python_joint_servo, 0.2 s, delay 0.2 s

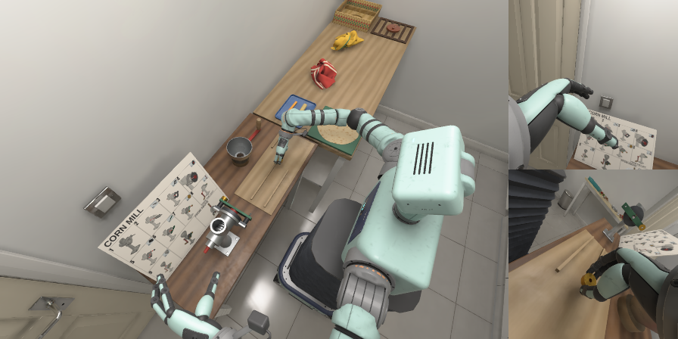R joints 46 55 -42 91 131 -83 -37, 458 -183 60, -5 11 -99, -4 99 12, 20, tips 13 23 104, 18 55 105, 4 55 105. L joints -13 87 72 114 116 -81 99, 370 418 516, 61 -61 -50, -77 -60 -22, 81, tips 13 10 103, 18 -89 104, 3 -89 105. Torso joints 295. Base. Camera 244 391 982, 27 -43 -86, -85 -53 0
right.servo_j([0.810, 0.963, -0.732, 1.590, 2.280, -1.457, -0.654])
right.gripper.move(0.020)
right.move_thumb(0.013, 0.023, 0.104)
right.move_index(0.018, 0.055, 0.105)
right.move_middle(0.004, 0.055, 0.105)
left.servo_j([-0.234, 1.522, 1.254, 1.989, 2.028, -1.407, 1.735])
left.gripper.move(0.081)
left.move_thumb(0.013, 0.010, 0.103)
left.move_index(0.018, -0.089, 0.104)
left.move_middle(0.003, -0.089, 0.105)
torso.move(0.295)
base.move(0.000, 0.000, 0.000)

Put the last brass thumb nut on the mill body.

right.servo_j([0.696, 0.834, -0.622, 1.639, 2.389, -1.216, -0.602])
right.gripper.move(0.005)
right.move_thumb(0.015, 0.037, 0.099)
right.move_index(0.017, 0.045, 0.102)
right.move_middle(0.004, 0.051, 0.104)
